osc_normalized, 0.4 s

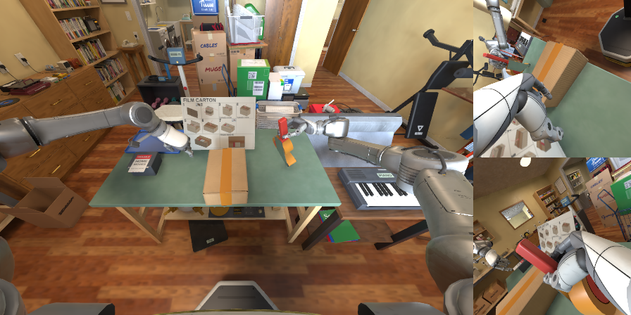R 719 -209 1024, -39 86 -33, 90 44 6, 16, tips 15 31 134, 23 63 135, 6 63 136, -12 62 130. L 633 242 986, 38 17 -91, 12 97 23, 45, tips 12 -11 134, 17 -96 135, 7 -47 80, -11 -43 72. Base. Head 0 46. Camera 138 0 1467, 69 0 -72, 0 -100 0

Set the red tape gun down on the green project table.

[-0.165, -0.003, -0.185, -0.345, -0.228, 0.401, 0.99, -0.006, 0.000, 0.000, 0.000, 0.000, 0.000, 0.000, 0.000, 0.000, 0.000, 0.000, 0.000, -0.130, 0.401, -0.028, 0.352, -0.402, -0.300, 0.56, 0.010, -0.065, -0.001, 0.000, 0.090, 0.000, 0.000, 0.000, 0.000, 0.000, 0.000, 0.000, 0.000, 0.000, 0.000, 0.000, 0.000]
